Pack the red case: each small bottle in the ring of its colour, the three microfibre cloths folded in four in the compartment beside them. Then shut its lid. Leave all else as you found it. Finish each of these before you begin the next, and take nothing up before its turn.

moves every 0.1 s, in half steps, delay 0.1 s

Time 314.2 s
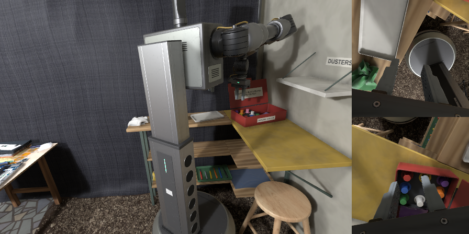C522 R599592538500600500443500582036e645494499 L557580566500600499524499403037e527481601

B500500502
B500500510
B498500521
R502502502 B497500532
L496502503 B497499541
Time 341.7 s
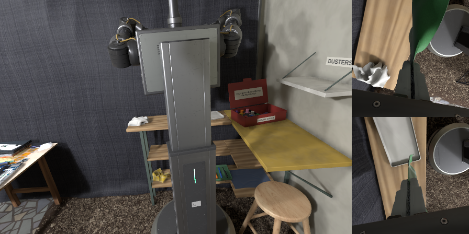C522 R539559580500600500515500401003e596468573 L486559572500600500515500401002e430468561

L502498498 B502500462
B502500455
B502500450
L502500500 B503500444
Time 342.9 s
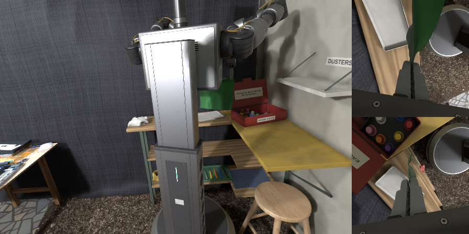C522 R591559551500600500464500407003e637469517 L541559570500600500465500406002e486468587

B504499414
B504499412
B504499413
B504499412
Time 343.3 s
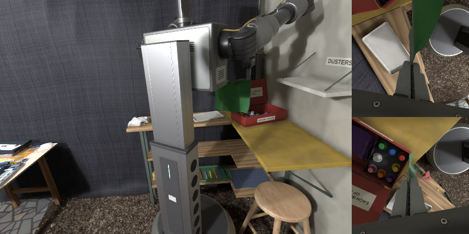C522 R610559528500600500442500418003e646469483 L566559559500600500442500418002e517468589

B507499413
B506499415
B504499416
B503499416
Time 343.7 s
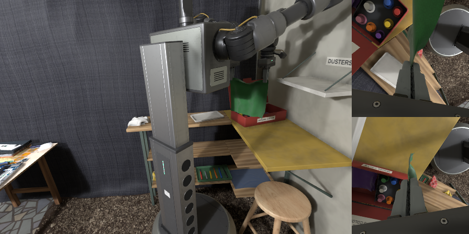C522 R623559499500600500423500436003e646468448 L589559540500600500423500436002e549468583

B503499417
B504499419
B503499425
B501499430
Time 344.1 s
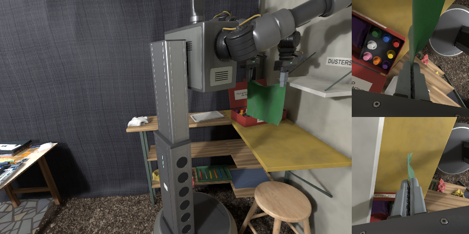C522 R631560474499600499410499456003e637467415 L607560522499600499410499456002e575467570

B500499433
B501499437
B502498442
B503499448
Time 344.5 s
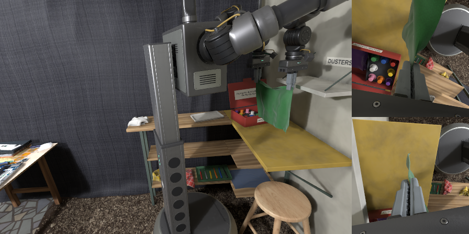C522 R622557446502600501403502475003e624468390 L609557498502600501403502475002e595467554

R519510510 L519510510 B503499455
B502499459
L483490492500500498500 B501499465
L484492496 B500499470
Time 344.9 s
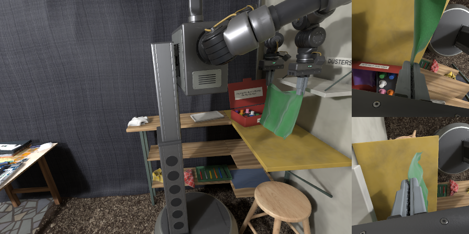C522 R625560433499600500401499489003e614469376 L619560486499600500401499488002e607468542

R498496504 B500499476
B500499483
R509502507 L507504507 B501499491
hold
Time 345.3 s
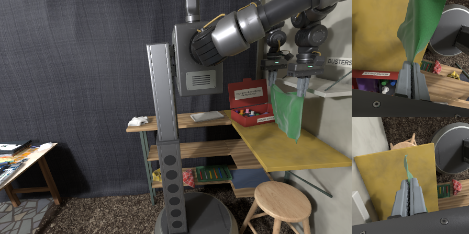C522 R620559424500600500400500496003e606468369 L617559477500600500400500496002e612468535

hold
hold
hold
hold
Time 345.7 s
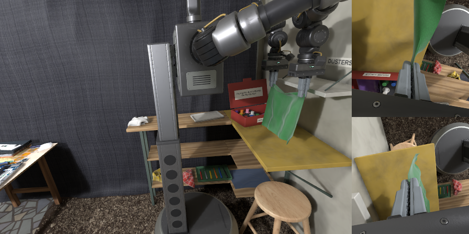C522 R620559424500600500400500497003e606468368 L617559477500600500400500496002e612468535

hold
hold
hold
B500500500
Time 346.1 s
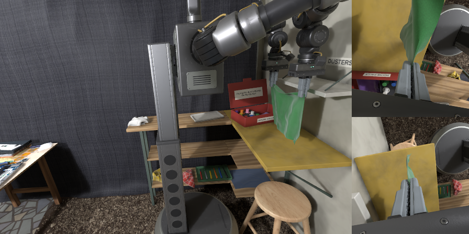C522 R620559424500600500400500497003e606468368 L618559477500600500400500496002e612468535

hold
hold
hold
hold
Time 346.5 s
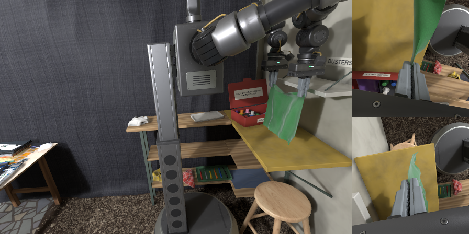C522 R620559424500600500400500497003e606468368 L618559477500600500400500496002e612468535

hold
hold
hold
hold
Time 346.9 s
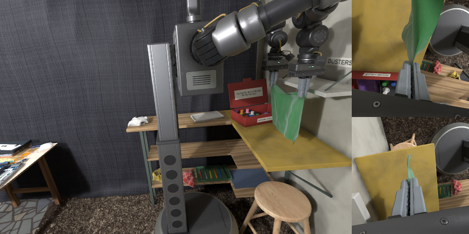C522 R620559424500600500400500497003e606468368 L617559477500600500400500496002e612468535

hold
hold
hold
hold
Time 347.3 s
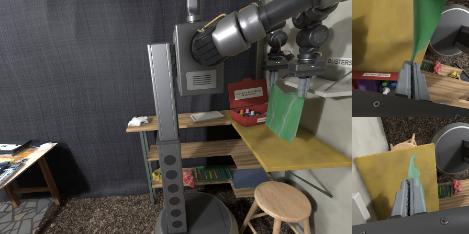C522 R620559424500600500400500497003e606468368 L618559477500600500400500496002e612468535

hold
hold
hold
R500510498 L502510498
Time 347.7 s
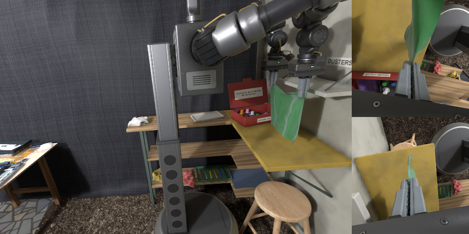C522 R620559424500600500400500497003e606468368 L618559477500600500400500496002e612468535

R503522494 L505520495500502500500
R505536491500502500500 L507534489
R508544487500504500500 L512544487500502500500
R508550485 L514550486500504500500
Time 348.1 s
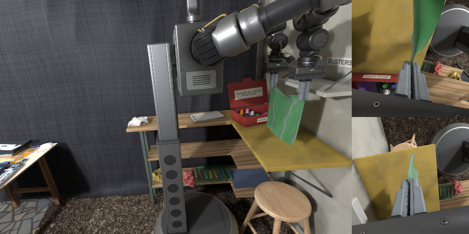C522 R620563423500600500400500497003e607471368 L618563476500600500400500497002e613471533

R508550485 L514550486
R506550487500502498500 L512550485
R506548487500504498500 L510548487500502498500
R506548487500504500500 L512548487500504498500
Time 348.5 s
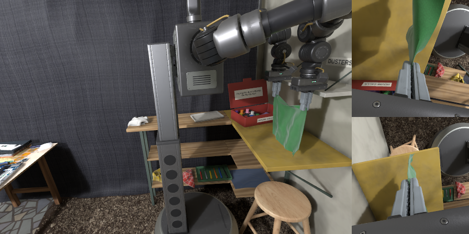C522 R622573420500600500400500499003e609479366 L621573473499600500400499498002e616479529

R506548487 L512548487
R503542490500502500500 L507542489498502500500
R497536494e502520498 L501536492e503520488
R492526497 L494526497
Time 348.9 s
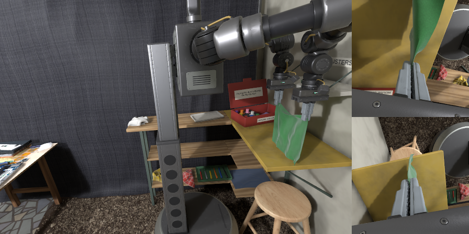C522 R623583417500600500400500501003e610487365 L623583471500600500400500500002e617486525

R486522500 L488522499
R482516502 L482518502
R478516501 L478516501500502500500
R474516501 L474516501
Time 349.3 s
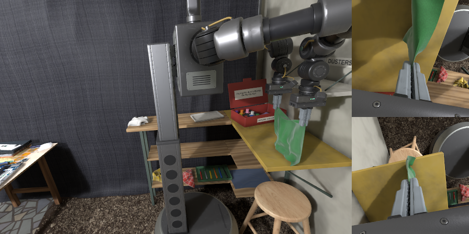C522 R621588417500600500400500501003e611490365 L621588470500600500400500500002e617489524

R470516500 L470516500
R468518500 L468518500
R468522500 L468520500
R470528500 L468528500
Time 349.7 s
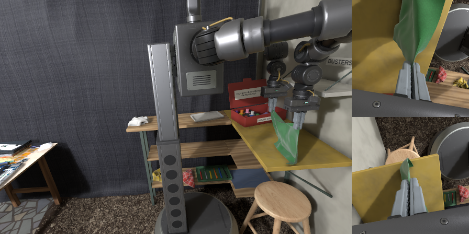C522 R615591417500600500400500501003e611492365 L616591470500600500400500501002e618492524

R470532500 L470534500
R470536500 L470536500
R470536500 L469536502
R468536502 L469538502
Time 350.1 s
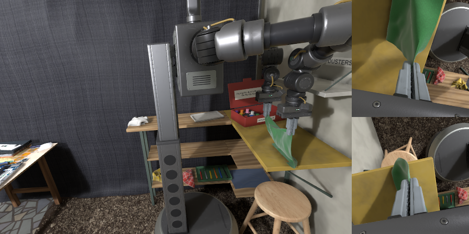C522 R609598417500600500400500501003e612498365 L609598470500600500400500501002e618497522

R469536502 L470538500
R470538500 L470536500
R470538500e503534504 L468536500e500528484
R470536500e503530506 L470536500e498526482
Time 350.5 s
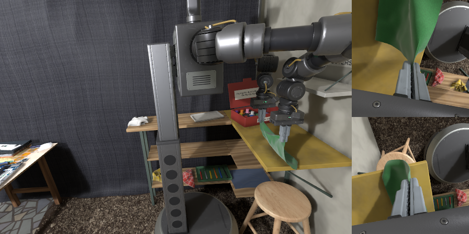C522 R603605417500600500400500501003e613506366 L603605470500600500400500501002e618504520

R470536500 L470536500
R476530501 L476530501
R482520500 L482522502
R490510501 L490512501
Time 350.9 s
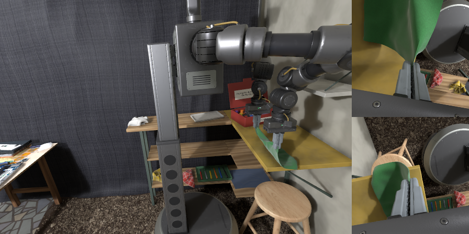C522 R597613417500600500400500501003e614512368 L597612470500600500400500501002e617510517

hold
hold
hold
R508504499 L508504501
R516508498 L516508500
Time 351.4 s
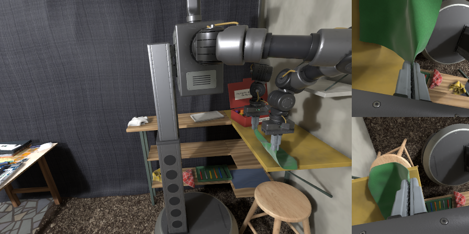C522 R596614417500600500400500501003e614514368 L596614470500600500400500501002e617511517

R526516499 L526514499
R534520498 L534518498
R536520498 L538522499500498500500
R538520499 L538522501
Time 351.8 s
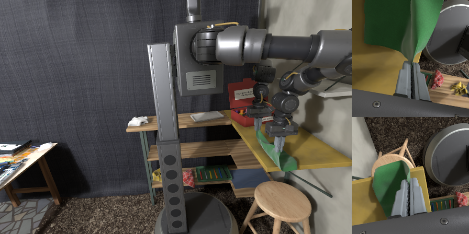C522 R600617417500600499400500501003e613515367 L601617470500600500400500501002e617513518

R536522500 L534522498e499522508
R534524498 L532524498e499530512
R530526500 L530524500e497532506
R528526499 L528526499
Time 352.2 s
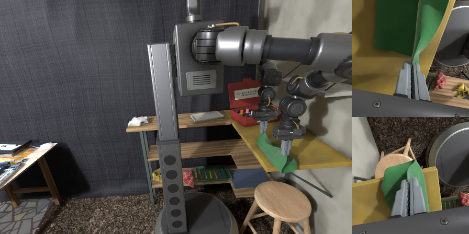C522 R608621417500600500400500501003e612517367 L608621470500600500400500500002e617517520

R526524499500498498500 L524524499
R524524499 L520526498
R520526498 L520524498
R520526498 L520526498e494526499
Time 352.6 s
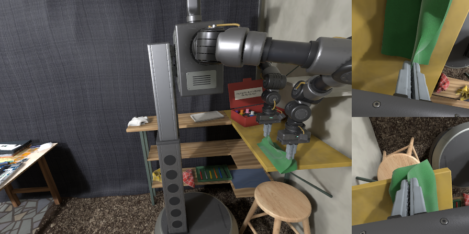C522 R613627417500600500400500500003e612520368 L613627470500600500400500500002e616522520

R520528500 L520528500e493534505
R518528500 L520528500e492536499
R518528500 L518528500e493528495
R518526498 L518526498
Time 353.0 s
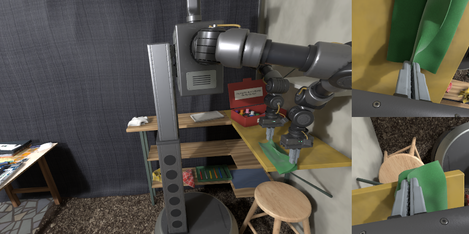C522 R617633416500600500400500500003e612524369 L618632470500600500400500500002e615528520

R514524498 L514524500
R512516499 L510516499
R506508501 L504508500
L502502500
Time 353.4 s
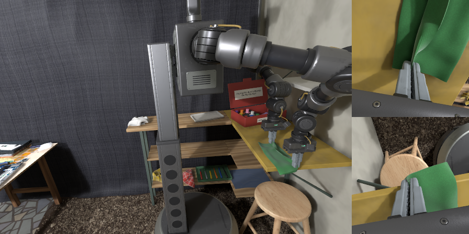C522 R621637416501600500400501500003e612527371 L621637470500600500400500500002e614531518

hold
hold
hold
R500500500500500502531 L500500500500500500531
hold
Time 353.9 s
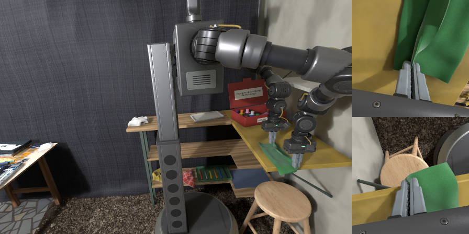C522 R621638416501600500400501500003e612527371 L621637470500600500400500500002e614532518

hold
hold
hold
hold
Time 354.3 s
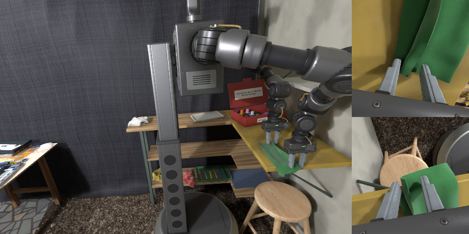C522 R621638416500600500400500500034e612527371 L621637470500600500400500500033e614532518

hold
hold
R500490500500500500503 L500490500
R500480500500500500506 L500480500500500500506
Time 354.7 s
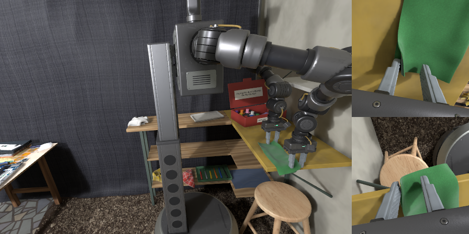C522 R621638416500600500400500500034e612527371 L621637470500600500400500500033e614532518

R500468500 L500468500
R500460502500500500504 L498462500500500500509
R500454500 L500456500
R500456500e505464495 L500456502
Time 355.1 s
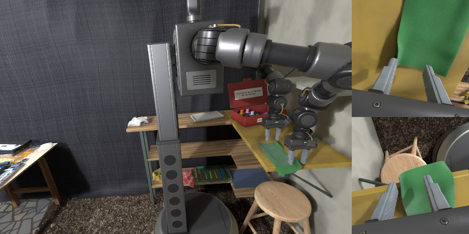C522 R621632416500600500400500500044e613523370 L621632469500600500400500500043e615528520

R500464500500500500500 L500462502
R500474500 L500474500
R500486500 L500486500
hold
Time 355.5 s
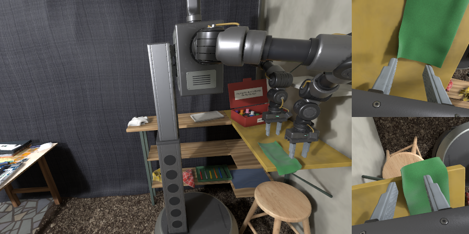C522 R621624416500600500400500500044e613517368 L621624470500600500400500500043e616523521

hold
hold
R497498508500506500500 L495492507
R496498516500514500500 L490484515
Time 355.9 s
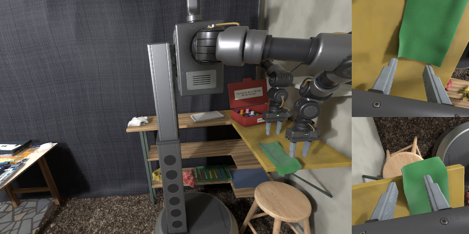C522 R621624416500600500400500500044e613517368 L621624470500600500400500500043e617522521

R493496523500524500500 L487474525e509472527
R492494529500530500500 L484468532e510468533
R494492534500534500500 L484462536
R494492534500534500500 L482462536
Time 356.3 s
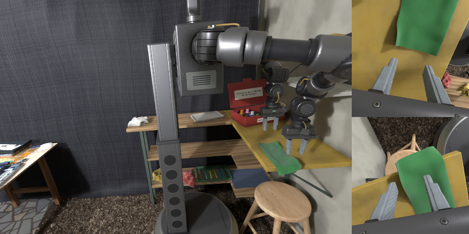C522 R620623421500600500402500518044e614518371 L618618475500600499400500500043e618518526

R494494534500534500500 L482462536
R492494533500534500500 L482464534
R492494531500534500500 L480464534
R492494531500534500500 L480462536
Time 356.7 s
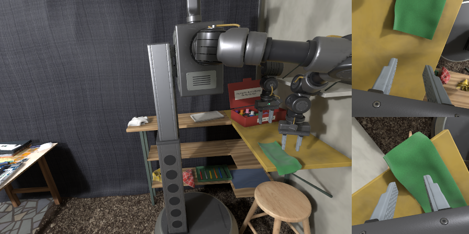C522 R619622428500600500409500541044e616519376 L614610482500600499400500500043e619512534

R494494532500534500500 L480460534
R494494534500534500500 L480462532
R494496534500534500500 L481466526502502500500
R494498532500534500500 L479470522
